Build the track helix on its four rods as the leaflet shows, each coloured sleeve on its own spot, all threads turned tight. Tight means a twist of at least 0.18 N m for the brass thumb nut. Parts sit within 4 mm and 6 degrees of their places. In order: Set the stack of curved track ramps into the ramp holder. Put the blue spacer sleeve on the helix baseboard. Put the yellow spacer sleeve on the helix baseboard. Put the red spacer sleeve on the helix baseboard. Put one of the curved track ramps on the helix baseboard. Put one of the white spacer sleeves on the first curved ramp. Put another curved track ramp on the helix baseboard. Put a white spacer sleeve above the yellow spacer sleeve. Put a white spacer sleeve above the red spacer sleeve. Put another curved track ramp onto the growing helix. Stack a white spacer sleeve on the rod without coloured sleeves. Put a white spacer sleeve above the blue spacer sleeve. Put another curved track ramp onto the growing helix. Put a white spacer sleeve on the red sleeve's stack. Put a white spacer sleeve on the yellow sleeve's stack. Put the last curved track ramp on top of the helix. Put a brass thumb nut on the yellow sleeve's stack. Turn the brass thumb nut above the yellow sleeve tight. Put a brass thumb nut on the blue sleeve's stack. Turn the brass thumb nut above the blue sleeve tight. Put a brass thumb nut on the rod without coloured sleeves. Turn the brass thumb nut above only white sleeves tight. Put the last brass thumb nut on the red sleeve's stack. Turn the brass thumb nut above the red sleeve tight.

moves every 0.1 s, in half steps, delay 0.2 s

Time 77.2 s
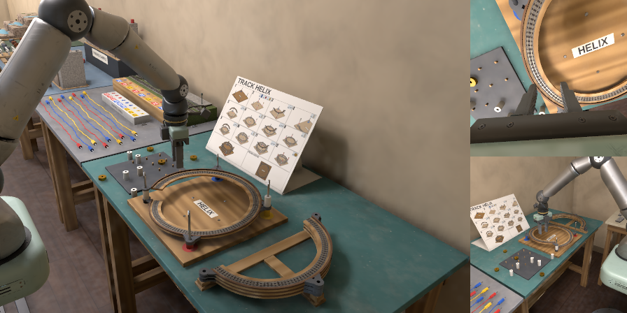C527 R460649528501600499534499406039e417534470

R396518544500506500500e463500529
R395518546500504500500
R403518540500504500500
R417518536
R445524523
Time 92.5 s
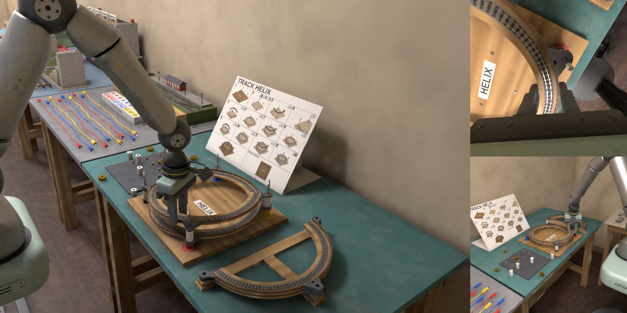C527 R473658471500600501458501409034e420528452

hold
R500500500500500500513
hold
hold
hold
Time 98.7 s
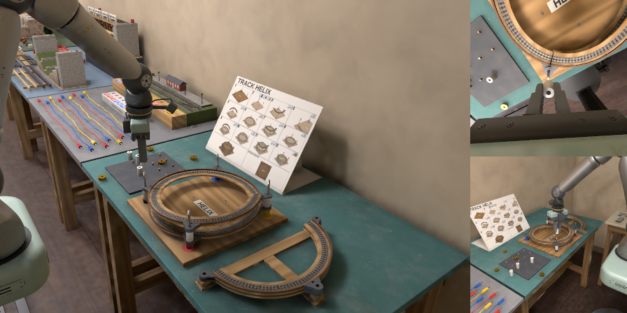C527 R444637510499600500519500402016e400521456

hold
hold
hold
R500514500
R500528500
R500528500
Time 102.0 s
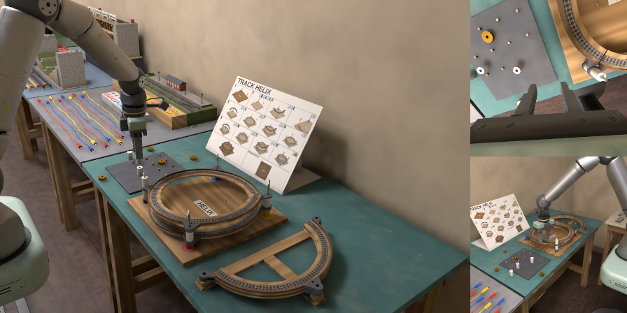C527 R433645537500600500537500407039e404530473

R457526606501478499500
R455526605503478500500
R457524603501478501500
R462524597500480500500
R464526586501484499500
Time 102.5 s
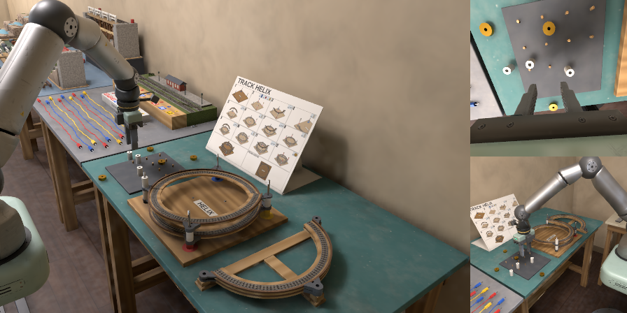C527 R421652566500600500556500417039e404544493

R476528557503490500500
R489530528503494500500
R496520510
R500506503500500500500
hold
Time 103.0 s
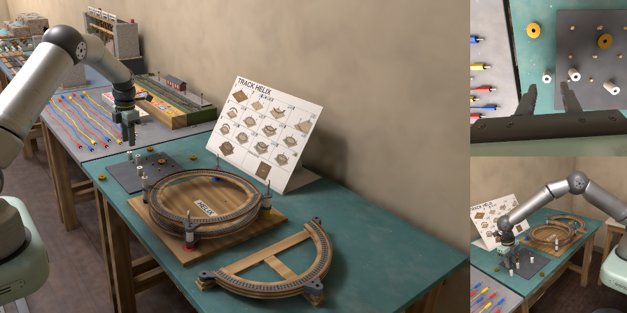C527 R414661585500600500566500425039e402559506

hold
R500516500
R500532500
R500542500
R500540500
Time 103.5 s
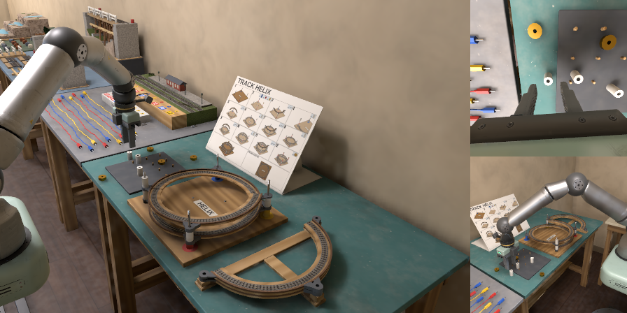C527 R414663585500600500566500425039e402561508

R501534501
R500526500
R500514500
hold
hold
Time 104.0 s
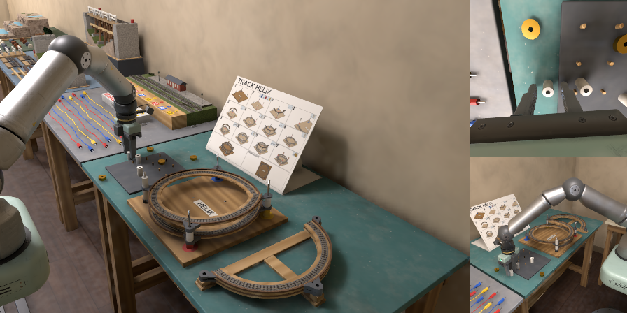C527 R414672585500600500566500425039e403565510

R500500500500500500461
hold
hold
hold
hold
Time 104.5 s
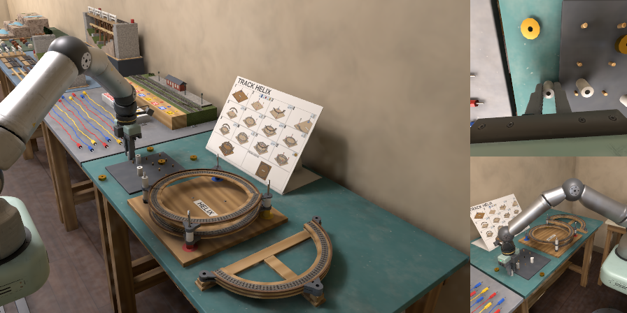C527 R414672585500600500566500425016e403565510

hold
R500480500
R504456498
R521440492
R541438481
R569446468
R590458459
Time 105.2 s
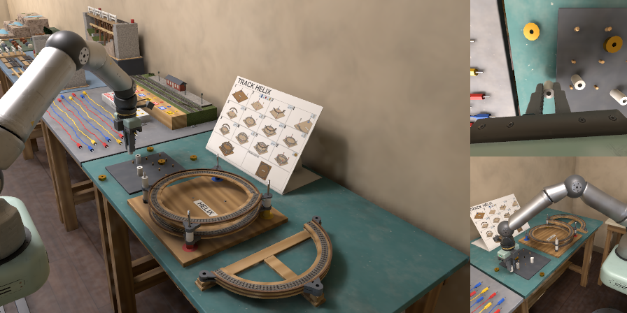C527 R416664585500600500566500425016e403561507

R601468456
R602468454e551484460
R602470451
R603470453
R602470454
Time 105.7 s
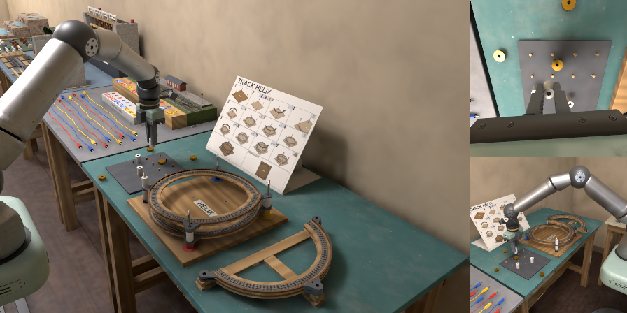C527 R442652572500600500566500425016e417553494

R601470453
R601470453
R602470454
R602470454
R598472456
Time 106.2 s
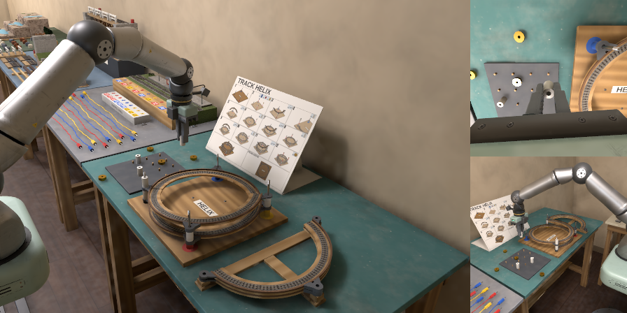C527 R471643559500600500566500425016e428553486

R583478461
R563488471
R540504482
R521518492
R508514497
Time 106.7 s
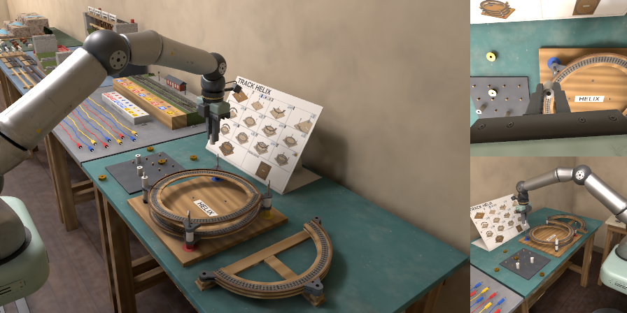C527 R492638549500600500566500425016e435557482

R501506499
hold
hold
R500514500
R499528501
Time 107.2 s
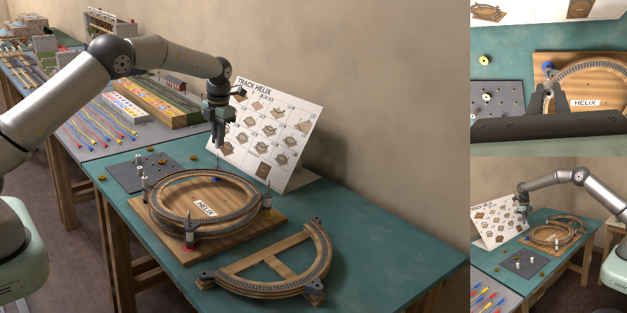C527 R494640548500600500566500425016e437558482

R499530501
R500522500
R500522500
R500528500
R500540500
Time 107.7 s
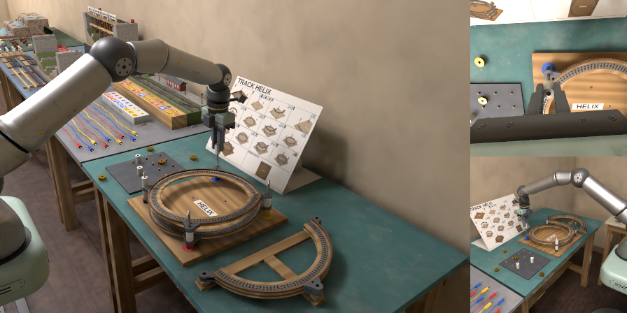C527 R494646548500600500566500425016e438561483

R500548500
R500540500
R500526500
R500512500
hold
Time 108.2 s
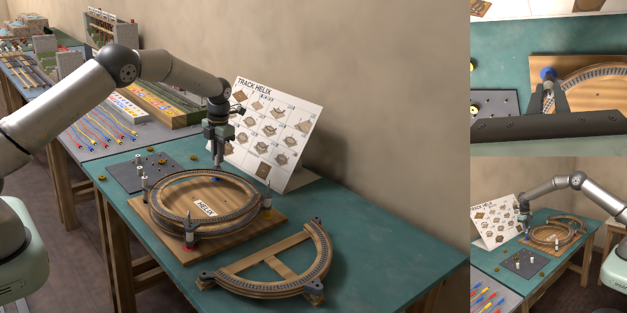C527 R494657548500600500566500425016e440565484

hold
R500500500500500500520
hold
hold
hold
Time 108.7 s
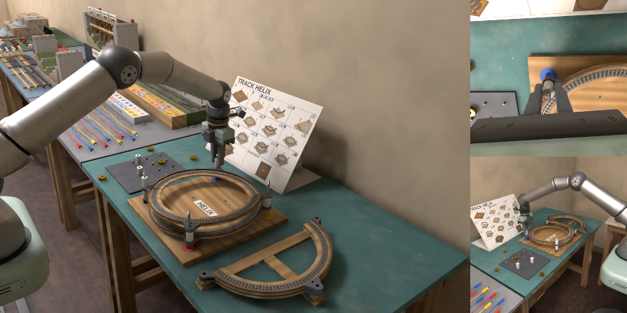C527 R494658548500600500566500425034e440565484

R500498500
R500480500
R500460497
R507446480
R517448456500504500518
R528462426500506500500
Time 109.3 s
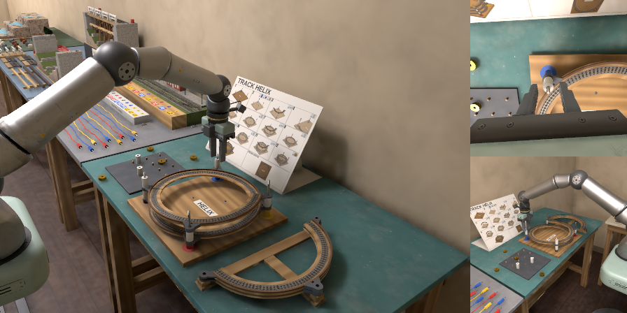C527 R494652547500600500566500425036e439563484

R537482404500508500500
R540494394500510500500
R540498391500510500500
R540498391500510500500
R542500390499508501500
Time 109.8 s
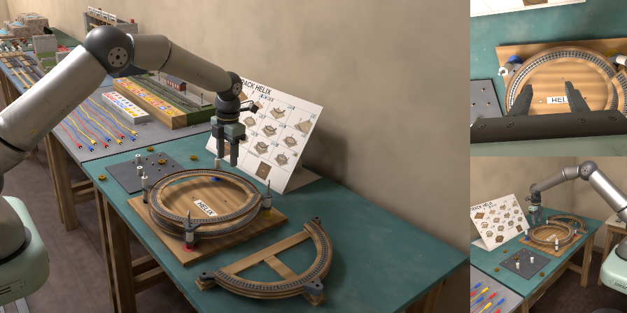C527 R504645521500600500560500420054e440550468

R542502393499508501500
R542504393500510500500e517492445
R540504391500510500500e515494444
R540504391500510500500e514496448
R540506394500508500500
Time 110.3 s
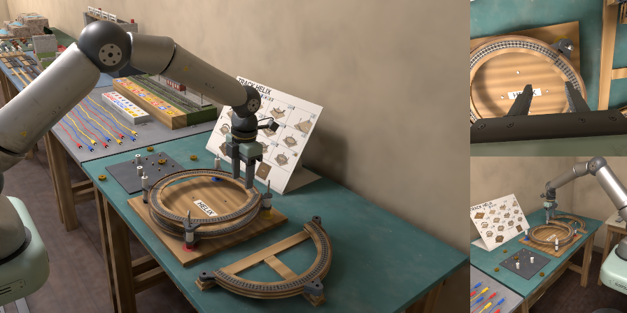C527 R514645493500600500553500415054e443547456

R542506393500508500500
R542506393499510499500
R540504391499510499500
R540504391500510500500
R543506391500510500500
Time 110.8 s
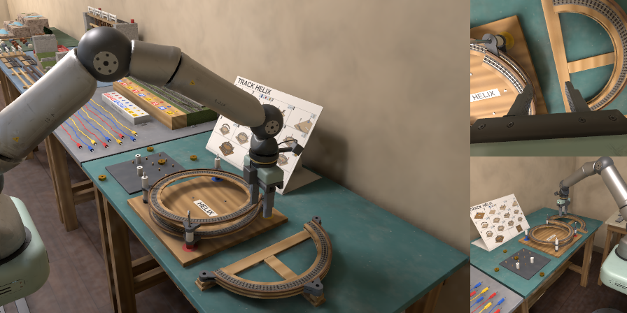C527 R527647460500600500545500411054e448548440

R542506393500510500500
R540504394500508500500
R537506401500508500500
R530510417499508499500
R522518445
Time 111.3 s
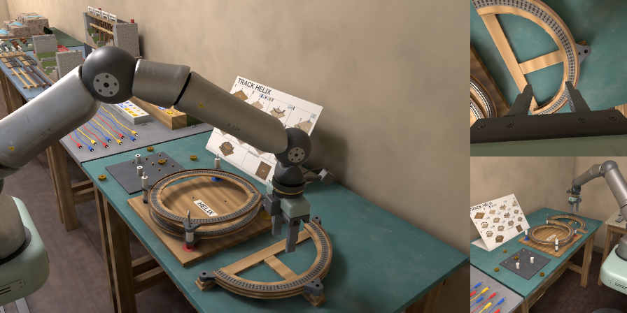C527 R537648433500600500537500407054e453554429

R511524472500502500500
R504518490
hold
R500500500
hold
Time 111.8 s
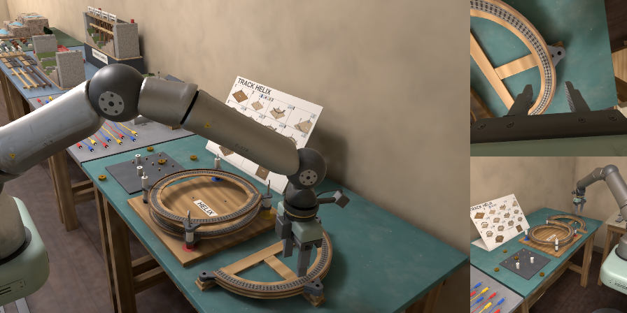C527 R540652423500600500534500406054e457560423

R500502500
R499516501
R499532501
R501544501
R500548500
R499542501
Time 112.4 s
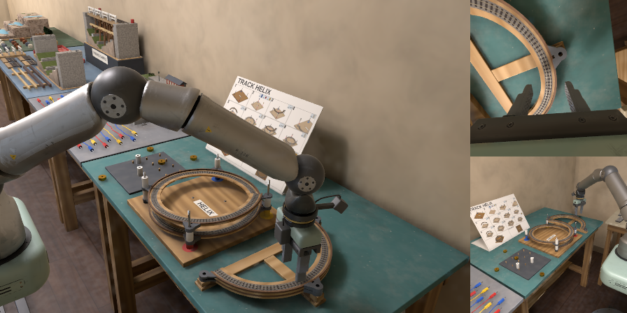C527 R540659423500600500534500406054e458562423

R499532501
R500524500
R500520500
R500512500
hold
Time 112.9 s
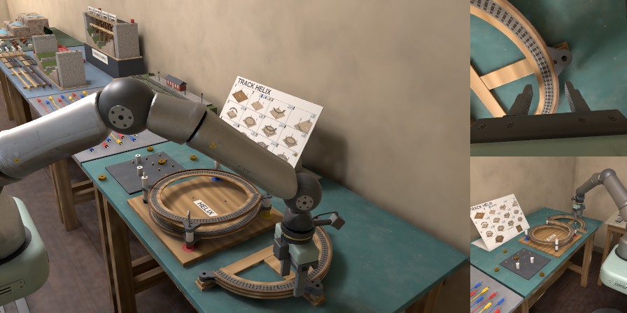C527 R540667423500600500534500406054e460566424

hold
R500500500500500500460
R500500500500500500460
R500500500500500500460
R500500500500500500490
R500500500500500500490
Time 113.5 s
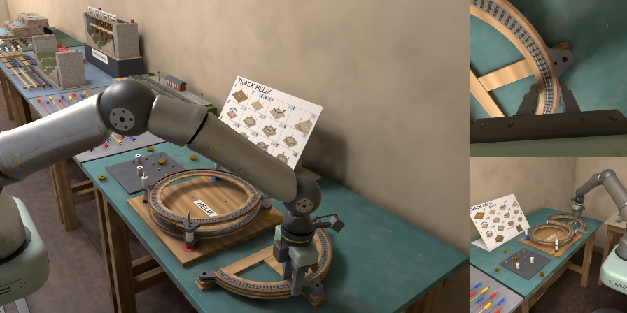C527 R540668423500600500534500406034e460567424

R500500500500500500490
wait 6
R500478500
R500454500
R500434500
R499424501
R498422509501496501500
R493430520501488501500
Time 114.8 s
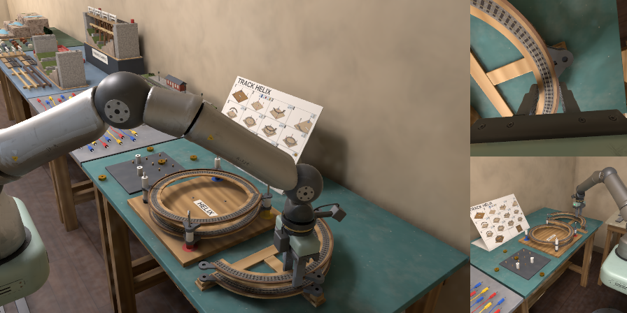C527 R540659423500600500534500406034e458562424

R483446549500470500500
R474464578500452500500
R466478601500442500500
R464488610500436500500e482476527
R463490614500432500500
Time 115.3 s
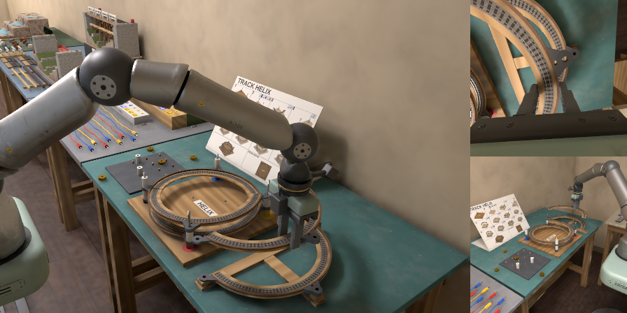C527 R537642434500600500554500416034e452553427

R462492616501432501500
R460490614501432501500
R461492613500432500500
R463492614500432500500
R460492614501434501500
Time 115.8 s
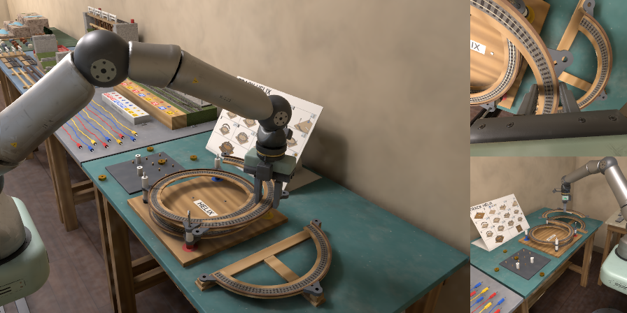C527 R526639468500600500596500472034e447547438

R461490613503434500500
R461490613501432499500
R462492616500432500500
R462492616500434500500
R461492613501432501500
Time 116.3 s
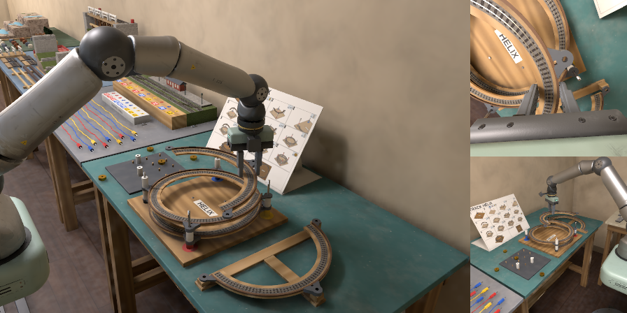C527 R516637496500600500595500530034e447548447

R463492611501432501500
R467496604501438499500
R470502591501448499500
R477510562500464500500
R489520533500480500500
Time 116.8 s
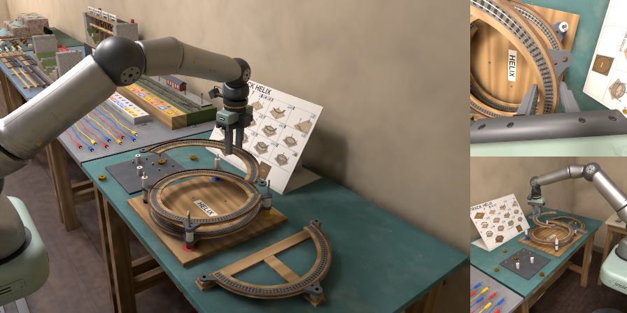C527 R505635530500600501554499584034e448558464

R497514513
R497504503501498501500
hold
hold
R499512499497500500500
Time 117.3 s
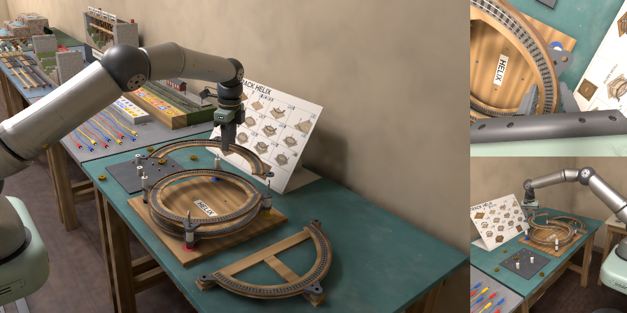C527 R503638537500600501541499591034e448560467

R499522499
R497524500
R499520499
R500526500
R500532500
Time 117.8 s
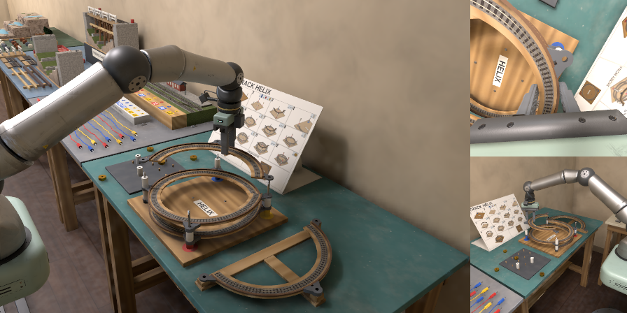C527 R502642537500600500541500591034e449561467

R500530500
R500524500
R500520500e510512498
R500520500
R500520500
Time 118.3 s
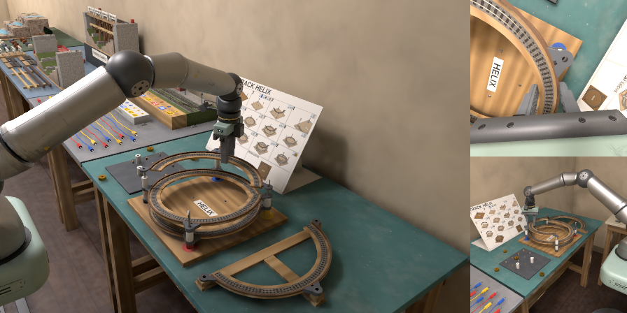C527 R503649537500600500541500591034e450564468

R500518500
R500510500
hold
R500508500497498500500
hold
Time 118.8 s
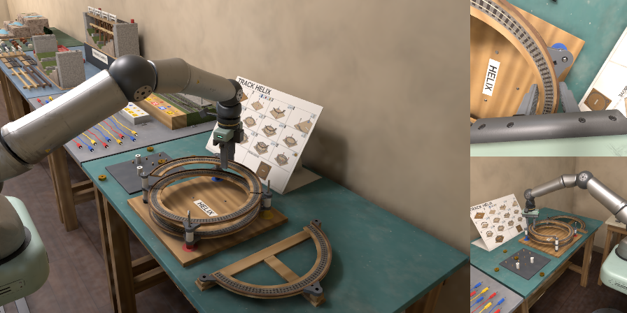C527 R502653537500600500542500591034e452566468

hold
R501502499497498500500
R501500499496500499500
R500500500
R500504500
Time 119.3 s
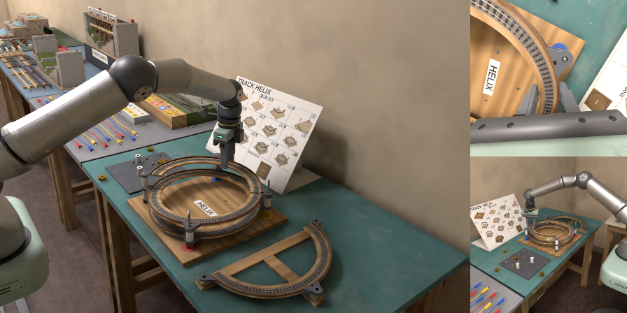C527 R503653537499600499541501591034e452567468

R501506499
hold
hold
R500500500500500500513
hold
